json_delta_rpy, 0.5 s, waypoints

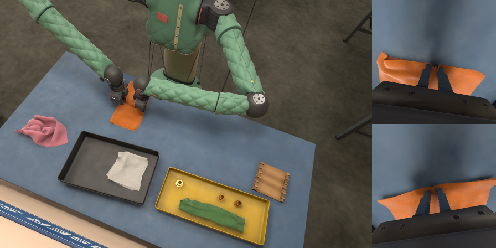R 612 -78 14, 0 6 -100, -100 -8 0, 20. L 608 38 15, 1 -7 -100, 100 6 0, 19. Base. Camera 1150 373 1089, -45 -8 -89, -35 93 9

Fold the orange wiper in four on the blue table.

{"right": {"position": {"x": -0.2, "y": 0.2, "z": -2.7}, "rotation": {"roll": 0.1, "pitch": -0.2, "yaw": 0.0}, "grip": 0.12}, "left": {"position": {"x": 0.1, "y": 0.1, "z": -2.8}, "rotation": {"roll": -0.1, "pitch": 0.1, "yaw": -0.1}, "grip": 0.11}}
